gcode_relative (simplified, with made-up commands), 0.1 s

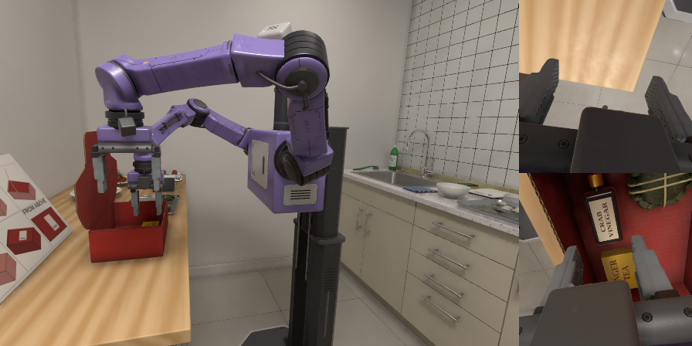R 487 37 108, 0 0 -100, 100 -4 0, 54. L 490 280 244, 0 -9 -100, -100 -1 0, 94. Base. Camera 387 890 379, -28 -94 -18, -96 28 3

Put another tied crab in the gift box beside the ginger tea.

T1 G91 G1 X-2.0 Y-17.7 Z1.2 A0.5 B0.3 C-6.1 S57.5
